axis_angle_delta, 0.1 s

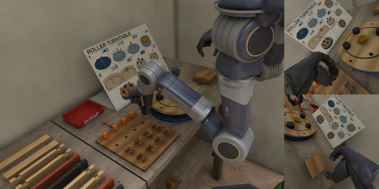R 420 -291 934, 0 0 -100, 84 54 0, 42, tips 15 18 124, 24 75 125, 6 75 125, -10 40 66, -22 39 60. L 423 186 880, 0 0 -100, -92 38 0, 22, tips 15 -29 124, 26 -64 125, 6 -67 125, -10 -41 57, -22 -41 52. Base. Camera -106 714 1413, 61 -59 -53, -74 -67 -9

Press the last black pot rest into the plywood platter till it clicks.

right position: 0.0 0.0 0.0; gripper: 4.2; thumb: -0.1 0.0 0.0; index: 0.0 -0.1 0.0; middle: 0.0 0.0 0.0; ring: 0.0 0.0 0.0; little: 0.0 0.0 0.0
left position: -2.4 -4.5 1.6; rotation: -0.59 0.79 -0.20 0.2; gripper: 0.7; thumb: 0.5 -3.9 -2.0; index: -0.5 2.2 -0.9; middle: -0.1 2.3 -1.1; ring: 0.0 0.0 0.0; little: 0.1 0.1 0.0
base: 0.0 0.0 0.0
